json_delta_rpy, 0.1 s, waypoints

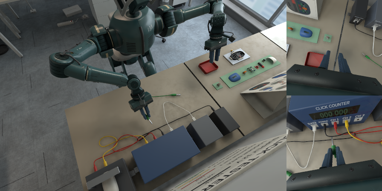R 516 -156 86, 57 7 -82, 11 -99 -1, 13. L 414 330 183, 43 0 -90, 0 -100 0, 27. Base. Camera 767 -296 813, -44 21 -87, 44 90 0

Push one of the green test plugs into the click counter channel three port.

{"right": {"position": {"x": 24.0, "y": -57.4, "z": -9.9}, "rotation": {"roll": -0.2, "pitch": 0.2, "yaw": -3.2}, "grip": 0.00}, "left": {"position": {"x": 0.0, "y": 0.3, "z": 0.1}, "rotation": {"roll": 0.2, "pitch": 0.3, "yaw": -0.1}}, "base": {"forward": -0.2, "left": -0.1, "turn_left": 0.0}}
